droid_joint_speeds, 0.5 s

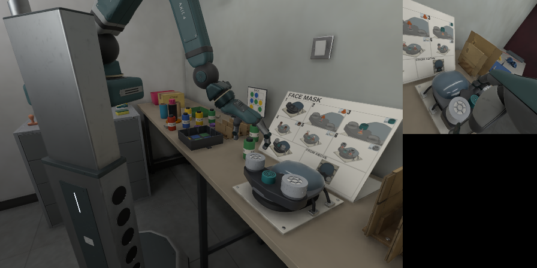R joints 89 40 123 -24 23, 94 -517 177, 23 -10 -97, -30 -95 3, 87, tips 15 -4 124, 21 98 125, 4 98 125. Torso joints 781. Base. Camera -492 -613 420, 85 38 -36, 40 -92 -3

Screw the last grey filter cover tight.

[0.03, -0.18, 0.23, -0.14, 0.48, 0.09, 0.000, 0.000, 0.000, 0.000, 0.000, 0.000, 0.000, 0.000, 0.000, 0.000, 0.000, 0.000, 0.000]
